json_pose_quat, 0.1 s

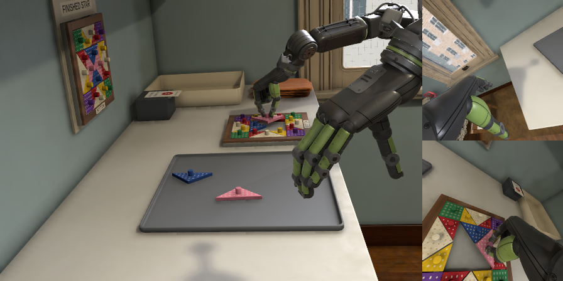R 417 -517 808, 0 0 -100, 83 -56 0, 1, tips 16 35 124, 16 58 126, 7 44 65, -10 42 58, -21 41 53. L 498 315 971, 0 0 -100, -100 0 0, 96, tips 15 12 123, 21 -106 124, 4 -106 125, -13 -107 122, -28 -104 102. Base. Camera 709 846 1223, -8 -94 -33, -99 11 -8
{"right": {"position": [0.417, -0.517, 0.808], "rotation": [0.000, -0.884, -0.467, 0.001], "gripper": 0.001, "thumb": [0.016, 0.035, 0.124], "index": [0.016, 0.058, 0.126], "middle": [0.007, 0.044, 0.065], "ring": [-0.010, 0.042, 0.058], "little": [-0.021, 0.041, 0.053]}, "left": {"position": [0.498, 0.315, 0.971], "rotation": [0.001, 0.707, -0.707, 0.000], "gripper": 0.096, "thumb": [0.015, 0.012, 0.123], "index": [0.021, -0.106, 0.124], "middle": [0.004, -0.106, 0.125], "ring": [-0.013, -0.107, 0.122], "little": [-0.028, -0.104, 0.102]}, "base": [0.000, 0.000, 0.000]}

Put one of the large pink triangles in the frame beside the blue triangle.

{"right": {"position": [0.417, -0.517, 0.806], "rotation": [0.001, -0.890, -0.455, 0.001], "gripper": 0.000, "thumb": [0.017, 0.042, 0.122], "index": [0.017, 0.052, 0.123], "ring": [-0.010, 0.041, 0.058]}}
